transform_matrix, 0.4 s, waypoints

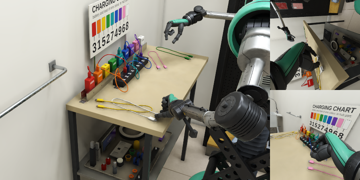R 456 -304 163, 7 62 -78, 79 45 42, 14, tips 15 26 124, 15 67 125, 6 44 74, -10 41 66, -21 39 60. L 338 142 16, 78 -15 -61, 19 98 0, 12, tips 15 -27 124, 16 -66 126, 6 -44 74, -10 -40 66, -21 -39 59. Base. Camera 17 1188 744, 33 -80 -50, -91 -40 4
right matrix: -0.613 0.788 0.066 0.456 0.644 0.449 0.620 -0.304 0.459 0.422 -0.782 0.163; gripper: 0.014; thumb: 0.015 0.026 0.124; index: 0.015 0.067 0.125; middle: 0.006 0.044 0.074; ring: -0.010 0.041 0.066; little: -0.021 0.039 0.060
left matrix: -0.601 0.191 0.776 0.338 0.114 0.982 -0.153 0.142 -0.791 -0.004 -0.612 0.016; gripper: 0.012; thumb: 0.015 -0.027 0.124; index: 0.016 -0.066 0.126; middle: 0.006 -0.044 0.074; ring: -0.010 -0.040 0.066; little: -0.021 -0.039 0.059
base: 0.000 0.000 0.000

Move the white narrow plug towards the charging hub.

right index: 0.015 0.068 0.125; little: -0.021 0.039 0.059
left matrix: -0.602 0.191 0.775 0.338 0.113 0.982 -0.154 0.142 -0.791 -0.005 -0.612 0.011; thumb: 0.015 -0.028 0.124; index: 0.015 -0.064 0.126; ring: -0.010 -0.040 0.065; little: -0.021 -0.039 0.060
